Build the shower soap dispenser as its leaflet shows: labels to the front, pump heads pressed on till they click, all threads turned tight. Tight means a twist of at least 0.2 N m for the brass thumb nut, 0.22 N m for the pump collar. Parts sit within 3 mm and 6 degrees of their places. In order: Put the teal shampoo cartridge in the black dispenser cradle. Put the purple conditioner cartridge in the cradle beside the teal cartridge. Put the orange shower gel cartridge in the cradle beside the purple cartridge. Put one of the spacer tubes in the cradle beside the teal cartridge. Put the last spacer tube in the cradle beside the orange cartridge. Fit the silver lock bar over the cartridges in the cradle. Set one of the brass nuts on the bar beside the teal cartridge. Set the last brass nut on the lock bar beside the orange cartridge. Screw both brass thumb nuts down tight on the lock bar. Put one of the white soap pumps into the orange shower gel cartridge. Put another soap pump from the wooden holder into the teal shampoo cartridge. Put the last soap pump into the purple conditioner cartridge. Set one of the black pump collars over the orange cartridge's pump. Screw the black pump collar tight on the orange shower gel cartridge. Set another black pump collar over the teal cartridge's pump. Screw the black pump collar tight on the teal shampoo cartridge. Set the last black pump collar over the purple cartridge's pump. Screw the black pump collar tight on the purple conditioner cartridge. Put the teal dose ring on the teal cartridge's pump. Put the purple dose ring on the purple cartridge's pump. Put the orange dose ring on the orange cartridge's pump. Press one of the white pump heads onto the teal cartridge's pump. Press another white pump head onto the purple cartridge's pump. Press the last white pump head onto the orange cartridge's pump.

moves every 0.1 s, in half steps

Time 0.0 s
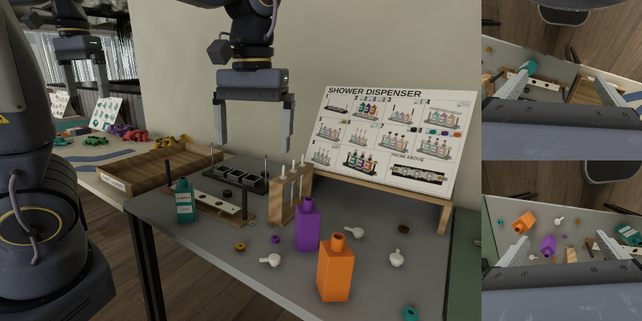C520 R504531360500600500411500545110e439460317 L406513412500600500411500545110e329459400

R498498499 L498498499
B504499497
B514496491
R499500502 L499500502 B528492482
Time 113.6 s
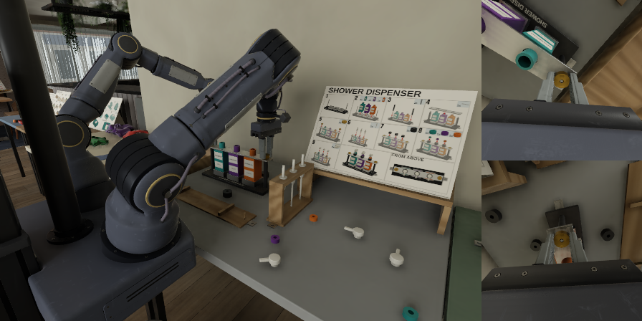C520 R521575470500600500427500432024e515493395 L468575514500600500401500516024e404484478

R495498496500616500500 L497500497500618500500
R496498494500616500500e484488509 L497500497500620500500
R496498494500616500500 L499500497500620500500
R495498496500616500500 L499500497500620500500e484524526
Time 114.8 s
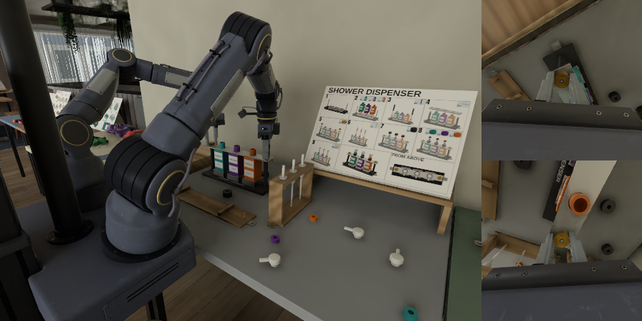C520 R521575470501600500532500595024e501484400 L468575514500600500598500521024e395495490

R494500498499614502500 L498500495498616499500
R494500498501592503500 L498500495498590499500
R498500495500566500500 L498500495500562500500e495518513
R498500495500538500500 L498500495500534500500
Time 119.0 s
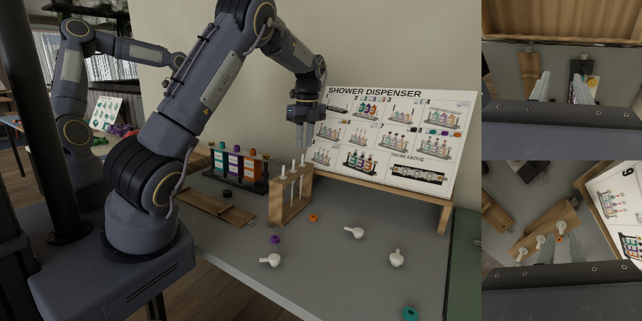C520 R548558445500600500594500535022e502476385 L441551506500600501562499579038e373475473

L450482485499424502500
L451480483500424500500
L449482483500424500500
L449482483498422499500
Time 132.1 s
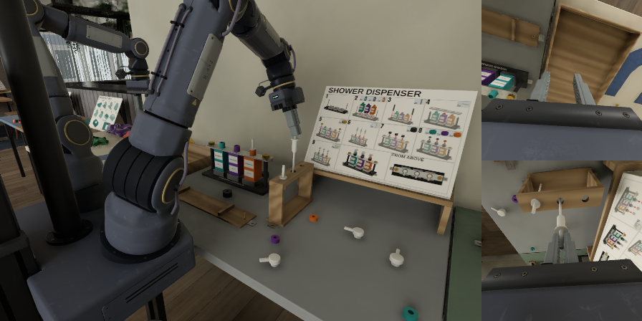C520 R539545432527594478563500577006e489466377 L409540497500600500412500548038e356462442

R485398518500472500500
R467418541500458500500
R450440564500446500500
R438464579498440499500
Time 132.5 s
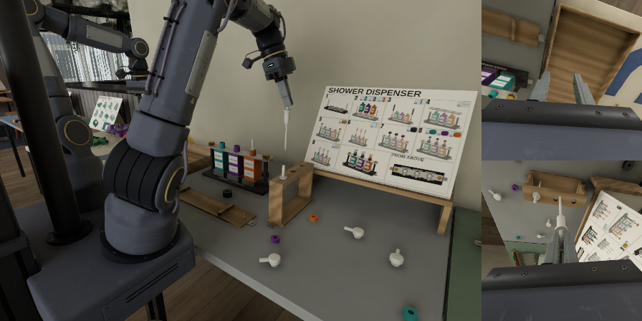C520 R532524441531594488537500593006e486464375 L409540497500600500412500548038e356462442

R434484584500442500500
R431498587500442500500
R428508588500440500500
R426514588502440501500
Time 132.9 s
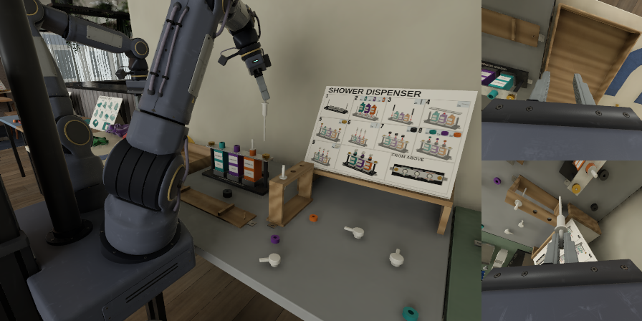C520 R518522460534594501493501600006e483465382 L409540497500600500412500548038e356462442

R427514586502440501500
R429514585502440501500
R429514585502442501500
R428514584502442501500
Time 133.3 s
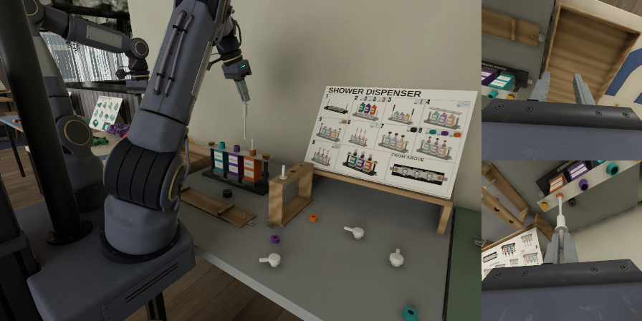C520 R502526480529594517450500587006e482468391 L409540497500600500412500548038e356462442

R428514584502442501500e502528552
R428514584500440500500
R429514580500442500500
R441512565503452499500
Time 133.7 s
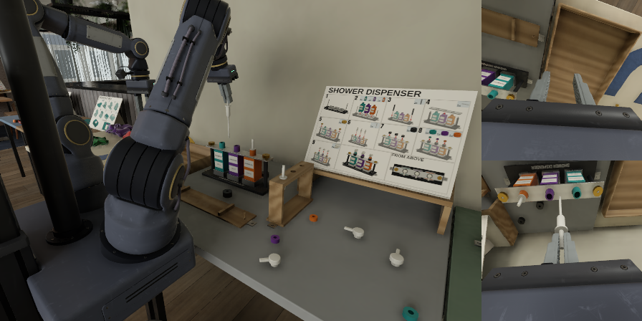C520 R486529498519594527418501557006e481475404 L409540497500600500412500548038e356462442

R453508551503462499500
R475502527502480501500
hold
hold
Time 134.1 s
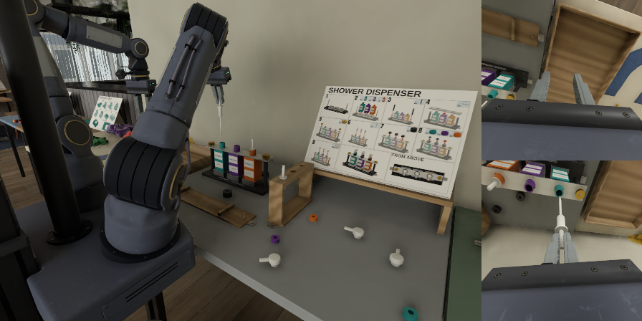C520 R480531506514594531409500541006e479479409 L409540497501600500412500548038e356462441

hold
hold
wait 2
R500498494
hold
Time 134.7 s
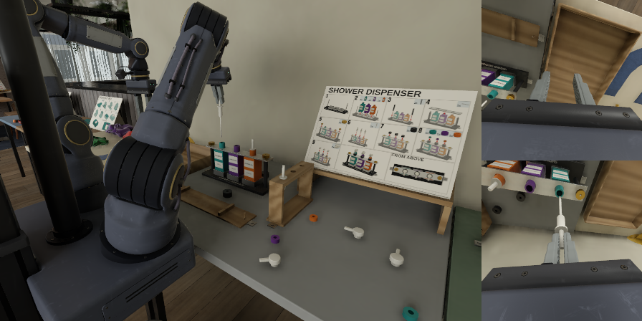C520 R480531505514594531409500542006e480478409 L409540497501600500412500548038e356462442

R501498496
hold
hold
R501508498
R501520496
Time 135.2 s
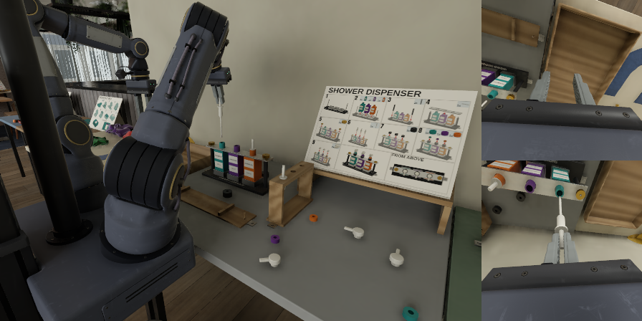C520 R480531505514594531409500542006e480479409 L409540497501600500412500548038e356462442

R501524496
R501520498
R501520498
R501524496
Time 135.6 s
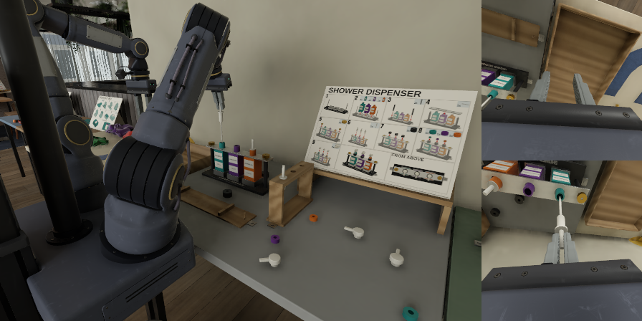C520 R480537505514594531409500542006e480479409 L409540497501600500412500548038e356462442

R501546496
R501568498
R501578498
R500576496
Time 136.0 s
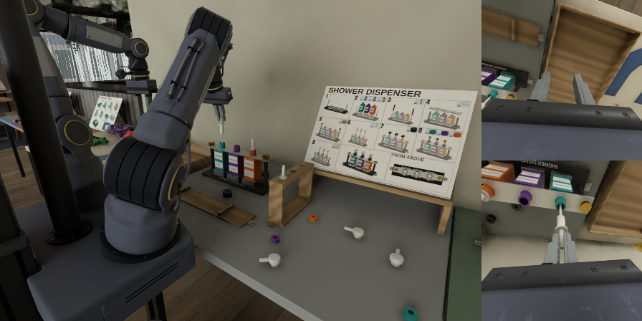C520 R480550505514594531409500542006e482481411 L409540497501600500412500548038e356462442

R500576496
R500574496
R501552498e510518514
R501528498
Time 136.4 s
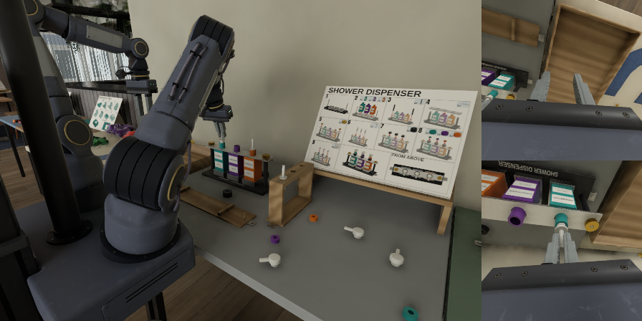C520 R480565505514594531409500542006e483484414 L409540497501600500412500548038e356462441

R500510496
hold
R499500497
hold
R501500498500500500516
hold
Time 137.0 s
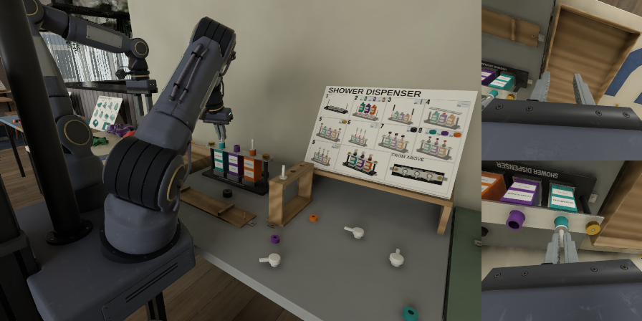C520 R480567505514594531409500542006e483485414 L409540497501600500412500548038e356462442

hold
hold
hold
hold
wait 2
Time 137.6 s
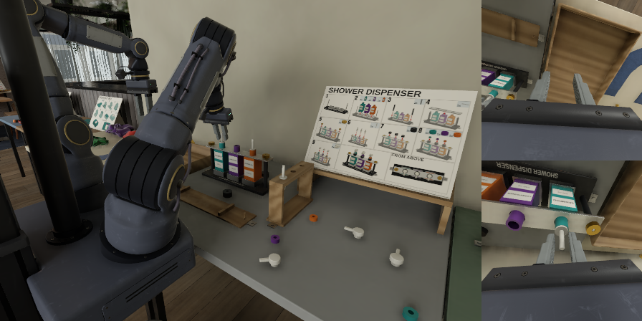C520 R480567505514594531409500542022e483485414 L409540497501600500412500548038e356462442

R499466497
R500434496
R506414485
R516410470497500501500
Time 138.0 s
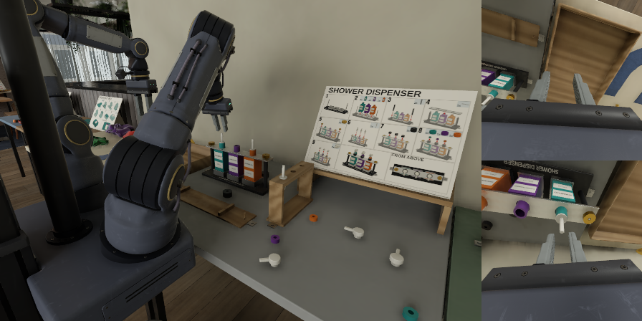C520 R481555504514594531409500542022e483481410 L409540497501600500412500548038e356462441

R531426447495500502500
R542448428495500502500
R549468416495500502500
R552484408495500502500
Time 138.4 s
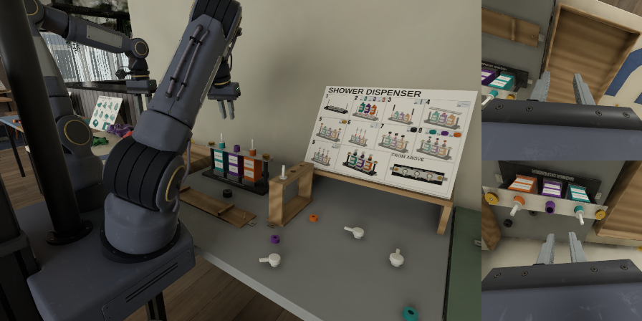C520 R488543493513595529409500542022e488473397 L409540497501600500412500548038e356462442

R553498407495500502500
R555506405495500502500
R552510408495500502500
R552512408495500502500
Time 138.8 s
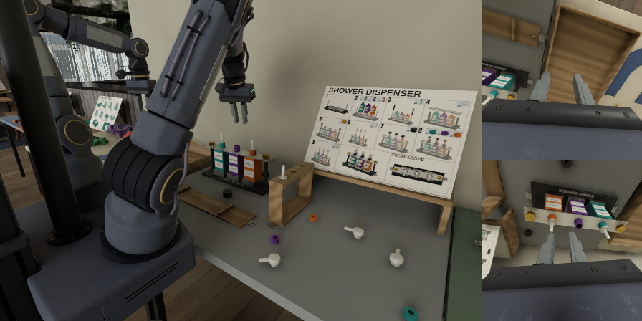C520 R501544471511596525409500541022e492468380 L409540497501600500412500548038e356462442

R552512408495500502500
R552512408495500502500
R552512408495500502500
R553512407493500502500
